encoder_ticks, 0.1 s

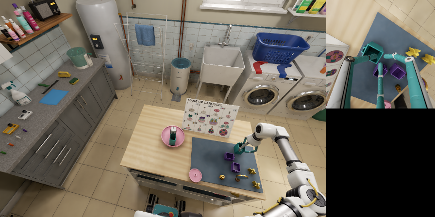R joints 82 65 -90 66 -91 82 1, 566 -504 106, 0 0 -100, -100 0 0, 24, tips 0 -18 200, 16 9 200, -16 9 199. Torso joints 448. Base. Camera 54 2 1108, 61 12 -78, 19 -98 -1
2982,2786,1029,2797,1013,2984,2059,24,0,-18,200,16,9,200,-16,9,199,448,0,0,2048

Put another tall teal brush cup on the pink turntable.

2964,2782,1027,2793,1013,2962,2058,15,0,-12,200,11,6,200,-12,7,199,448,0,0,2048
